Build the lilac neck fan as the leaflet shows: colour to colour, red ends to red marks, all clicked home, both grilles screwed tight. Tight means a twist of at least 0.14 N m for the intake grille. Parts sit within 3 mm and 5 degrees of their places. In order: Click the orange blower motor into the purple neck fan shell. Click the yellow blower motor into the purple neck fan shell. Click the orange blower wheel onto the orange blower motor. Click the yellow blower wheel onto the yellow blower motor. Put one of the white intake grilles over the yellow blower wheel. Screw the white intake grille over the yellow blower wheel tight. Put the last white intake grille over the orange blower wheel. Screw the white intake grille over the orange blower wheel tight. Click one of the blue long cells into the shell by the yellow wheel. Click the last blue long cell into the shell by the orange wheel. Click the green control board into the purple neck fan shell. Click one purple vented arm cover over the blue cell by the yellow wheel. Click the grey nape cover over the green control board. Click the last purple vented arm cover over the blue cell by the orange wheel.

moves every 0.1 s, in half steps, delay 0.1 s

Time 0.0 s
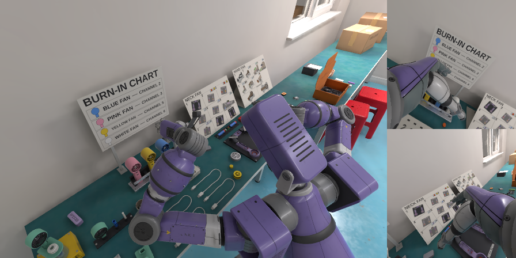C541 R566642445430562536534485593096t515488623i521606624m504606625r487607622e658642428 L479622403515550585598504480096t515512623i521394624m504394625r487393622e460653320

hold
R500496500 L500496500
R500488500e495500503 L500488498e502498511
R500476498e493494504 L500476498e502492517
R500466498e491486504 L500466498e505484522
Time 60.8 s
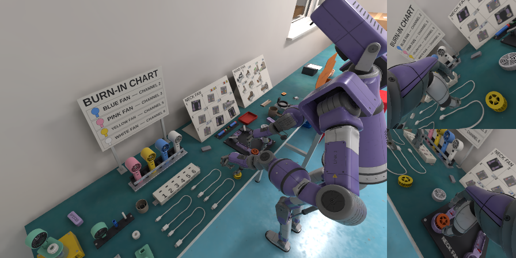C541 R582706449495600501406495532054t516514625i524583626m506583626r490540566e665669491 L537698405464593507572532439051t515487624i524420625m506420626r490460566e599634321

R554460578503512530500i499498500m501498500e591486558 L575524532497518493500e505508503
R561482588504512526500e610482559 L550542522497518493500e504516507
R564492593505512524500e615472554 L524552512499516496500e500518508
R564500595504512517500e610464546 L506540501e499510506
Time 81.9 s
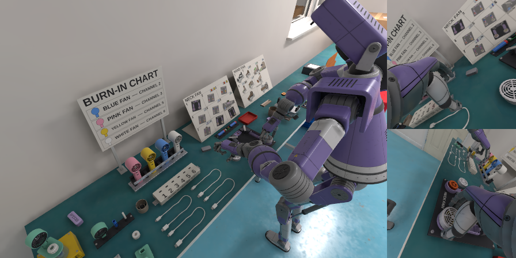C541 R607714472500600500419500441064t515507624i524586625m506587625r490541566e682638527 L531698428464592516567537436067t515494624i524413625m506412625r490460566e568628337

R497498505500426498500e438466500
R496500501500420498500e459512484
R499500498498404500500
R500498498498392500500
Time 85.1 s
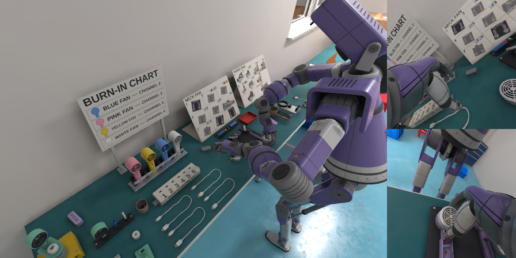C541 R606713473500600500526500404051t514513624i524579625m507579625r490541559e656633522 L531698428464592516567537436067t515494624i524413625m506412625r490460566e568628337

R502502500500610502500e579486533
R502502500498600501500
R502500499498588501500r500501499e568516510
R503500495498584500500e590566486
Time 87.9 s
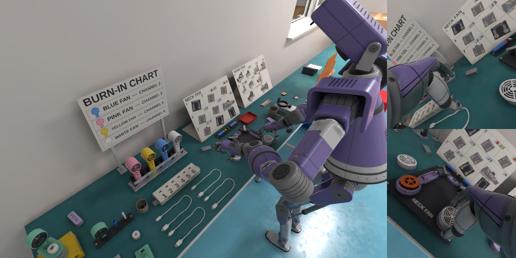C541 R606714473500600501417500556062t516508625i524585625m506585625r490542558e694668499 L531697428464592516567537436067t515494624i524413625m506412625r490460566e568628337

R500498500498386501500t499500500r500499505e487408598
R501500502498386501500
R501498502498396500500
R499498504498404500500
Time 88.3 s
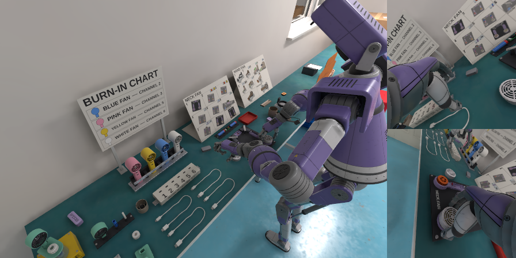C541 R607714472500600501405501470065t515507625i524586625m507587625r490540565e692651519 L531697428464592516567537436067t515494624i524413625m506412625r490460566e568628337

R497498503498410500500
R497498503498410500500e424450517
R498498501498410500500
R498498500498400500500
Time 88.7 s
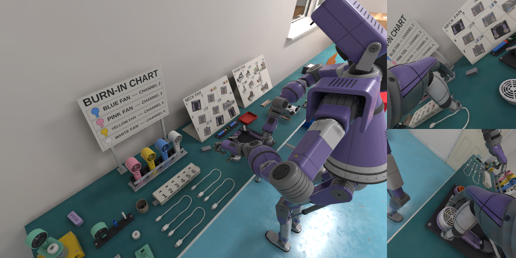C541 R607714473500600501442501418065t515507625i524586625m507587625r490540566e678636527 L531697428464592516567537436067t515494624i524413625m506412625r490460566e568628337

R499498498498392500500
R497498497499386498500
R499500498500386498500e401496456
R499500498500386498500
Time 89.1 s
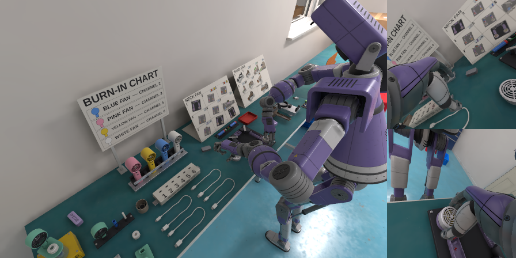C541 R607714473499600500512500401065t515507625i524586625m507587625r490540566e662637522 L531697428464592516567537436067t515494624i524413625m506412625r490460566e568628337

R498498500500384500500
R500500498500386498500e414488445
R500500500502388499500
R498500500502398499500
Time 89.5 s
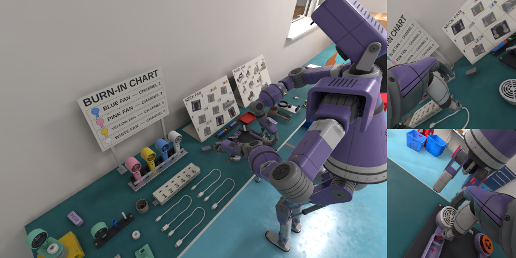C541 R606714473499600499580500439064t515507625i524586625m507587625r490540566e644635513 L531698428464592516567537436067t515494624i524413625m506412625r490460566e568628337

R498498500502412500500e455484463
R500498500502446500500
hold
hold
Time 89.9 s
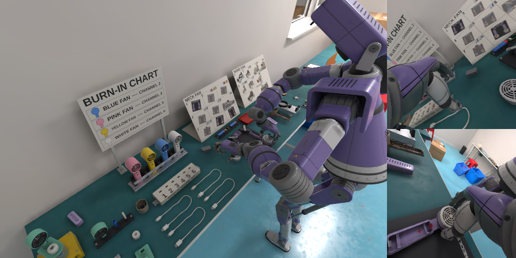C541 R606714473500600499600500494064t515507625i524586625m507587625r490540566e635632506 L531697428464592516567537436067t515494624i524413625m506412625r490460566e568628337

hold
Rt500504500i500495500m500495500
hold
Rt500504500i500495500m500495500
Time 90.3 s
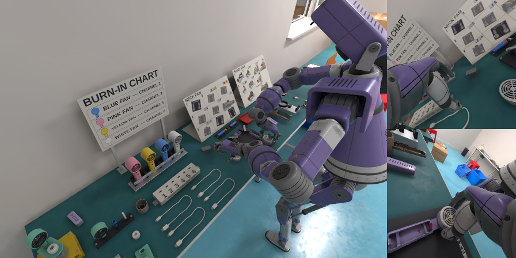C541 R606714473500600500600500495063t515508625i524586625m507586625r490540566e634632505 L531697428464592516567537436067t515494624i524413625m506412625r490460566e568628337

Rt500504500i500495500m500495500
Rt500504500i500495500m500495500
R500500500500506500500t500499500i499500500m500495500
R500500500500534500500t500504500i499498500m500498500
R498502500500566500500t501514498i499494499m500495498r500500498
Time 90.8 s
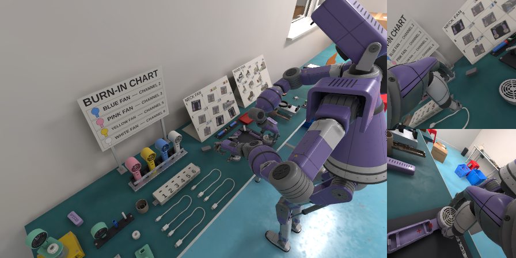C541 R607714473500600500600500494054t515511625i524580625m507579626r490540566e635632505 L531697428464592516567537436067t515494624i524413625m506412625r490460566e568628337

R500502502500592500500t501523497i499489499m499491498r500500497e547512538
R500502500500606500500t502523496i499488498m499489497
R500500500500612500500t502524496i499486498m499488497r500500497
R502500500500612500500m500487497r500500497e584510555
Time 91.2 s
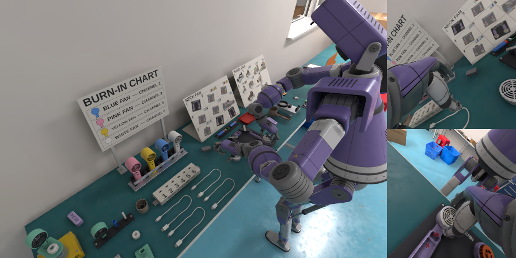C541 R606714473500600501580500440051t514514624i523580625m506579625r490541563e643635512 L531697428464592516567537436067t515494624i524413625m506412625r490460566e568628337

R502500500498610501500
R502500500498612501500r500500497e595502549
R502500500500612500500
R502502500500612500500
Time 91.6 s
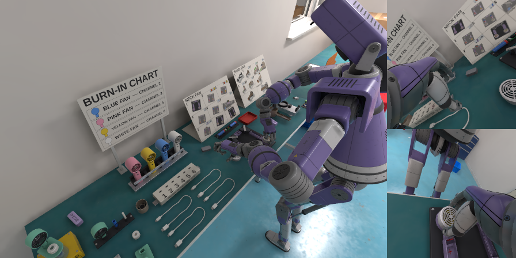C541 R606714473500600500513500401050t514513624i524579625m506578625r490541560e661636522 L531697428464592516567537436067t515494624i524413625m506412625r490460566e568628337

R502502500500606502500r500501498
R502500499498600501500e590532501
R503500497498596501500e601572472
R503500497500596500500t504524496r500501499
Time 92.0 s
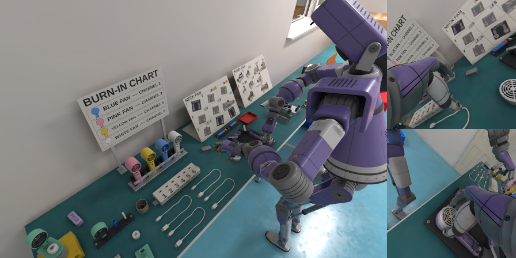C541 R606714473501600500441501419050t514513624i524579625m506578625r490541557e678638526 L531697428464592516567537436067t515494624i524413625m506412625r490460566e568628337

R503502497502600500500
R502500499502604500500
R502500499501612502500
R500500498501614502500t506524495r500501499
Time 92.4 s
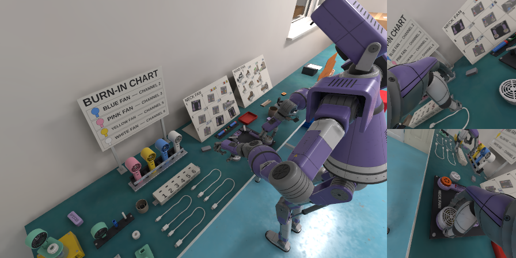C541 R606714473501600499403501476050t513513624i524579625m506578625r490542556e694654516 L531697428464592516567537436067t515494624i524413625m506412625r490460566e568628337

R501500496502616500500
R501500496502612499500
R501500496502610499500e462564380
R501500496502600499500
